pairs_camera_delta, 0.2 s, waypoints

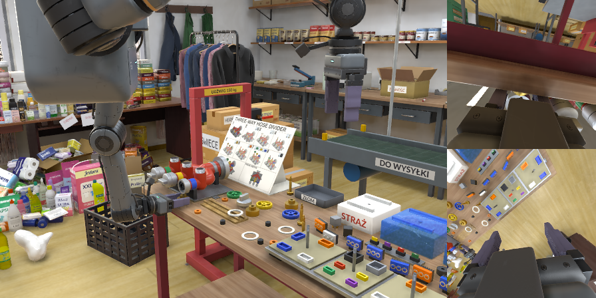R 255 -81 896, 2 97 25, 13 25 -96, 94. L -158 193 1598, 80 -9 59, -59 -19 78, 50. Base. Camera 606, -2 -97 -25

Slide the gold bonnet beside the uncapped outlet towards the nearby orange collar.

R: position x=+0 y=+1 z=+0 | L: position x=+2 y=+0 z=-5 rotation rx=-0.5 ry=-0.1 rz=+0.2 grip=-10 | base forward=+0 left=+0 turn_left=+0.0
